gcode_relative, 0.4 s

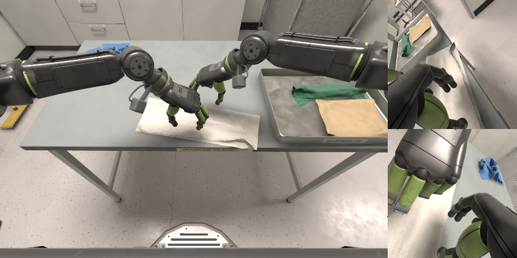R 526 -43 882, 1 1 -100, 32 95 1, 55, tips 15 12 124, 24 82 125, 6 82 125, -10 40 66, -21 39 60. L 428 21 878, 0 -1 -100, 6 100 -1, 56, tips 15 -11 124, 24 -82 125, 6 -82 125, -10 -40 66, -21 -39 60. Base. Head 0 55. Camera 96 0 1328, 57 0 -82, 0 -100 0

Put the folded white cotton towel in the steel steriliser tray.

T1 G91 G1 X6.3 Y15.0 Z-8.5 A-0.1 B-0.1 C5.4 S55.4
T2 G91 G1 X0.3 Y-22.6 Z-7.8 A0.1 B-0.3 C-7.7 S56.2
